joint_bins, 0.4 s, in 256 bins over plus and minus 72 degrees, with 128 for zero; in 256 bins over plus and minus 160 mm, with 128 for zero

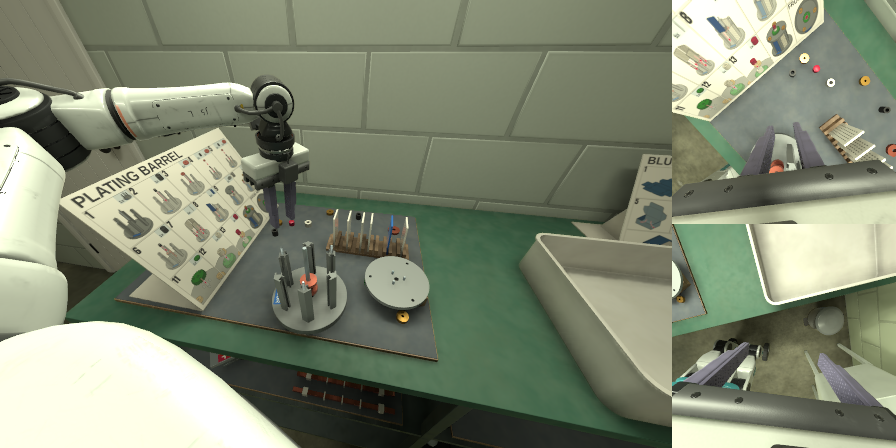R joints -12 130 27 103 -49 91 -153, 384 -348 289, 0 0 -100, 0 -100 0, 128. L joints 124 64 -116 102 -82 95 -66, 444 388 167, 2 12 -99, 98 -18 0, 35. Torso joints 368. Head 32 38. Camera 143 46 489, 67 42 -62, 53 -85 0

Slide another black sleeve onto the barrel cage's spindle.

128 128 128 128 128 128 128 255 116 128 124 92 131 117 93 70 128 128 128
